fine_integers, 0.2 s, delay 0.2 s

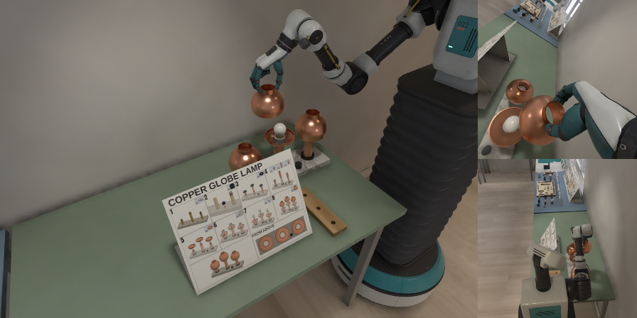R 571 -332 370, 1 0 -100, 94 -34 1, 47, tips 15 15 124, 23 77 125, 6 77 125, -10 43 56, -22 41 51. Base. Camera 1137 466 857, -37 -68 -64, -86 51 -5
57074,-33159,37039,25663,18006,89,4747,1522,1470,12444,2344,7714,12538,615,7719,12547,-985,4303,5577,-2176,4140,5115,0,0,0

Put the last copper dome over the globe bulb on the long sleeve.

55773,-27028,36205,26201,17329,-46,3291,1609,3269,12223,2249,6862,12427,610,6756,12326,-999,4245,5588,-2139,4140,5117,1,-7,1
